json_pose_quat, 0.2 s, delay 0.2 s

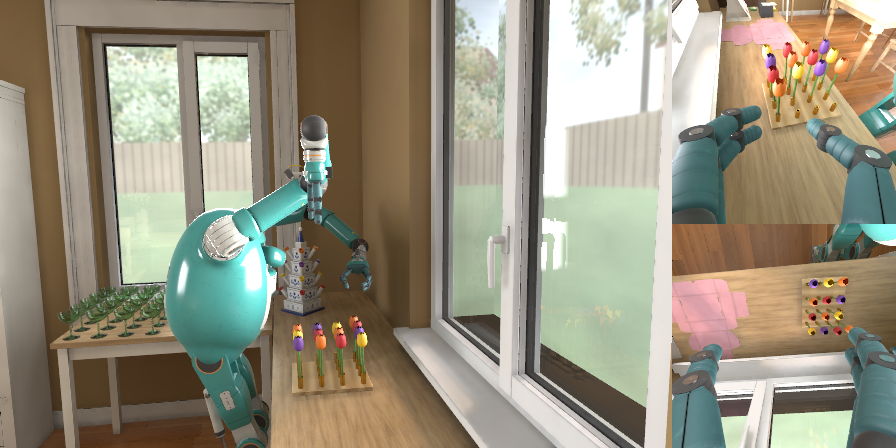R 287 -418 557, 0 0 -100, 0 100 0, 126, tips 0 -75 146, 12 74 147, -12 74 147. L 456 22 248, -23 -83 -51, -96 27 -1, 46, tips 0 33 145, 12 -31 147, -12 -31 147. Base. Camera 216 -1606 656, 10 99 -10, 99 -11 -2
{"right": {"position": [0.287, -0.418, 0.557], "rotation": [0.001, 0.000, 1.000, -0.001], "gripper": 0.126, "thumb": [0.000, -0.075, 0.146], "index": [0.012, 0.074, 0.147], "middle": [-0.012, 0.074, 0.147]}, "left": {"position": [0.456, 0.022, 0.248], "rotation": [0.392, 0.525, -0.692, 0.303], "gripper": 0.046, "thumb": [0.000, 0.033, 0.145], "index": [0.012, -0.031, 0.147], "middle": [-0.012, -0.031, 0.147]}, "base": [0.000, 0.000, 0.000]}

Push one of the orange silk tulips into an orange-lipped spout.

{"right": {"position": [0.288, -0.418, 0.557]}, "left": {"position": [0.444, -0.066, 0.193], "rotation": [0.427, 0.509, -0.673, 0.325], "thumb": [0.000, 0.032, 0.145]}}
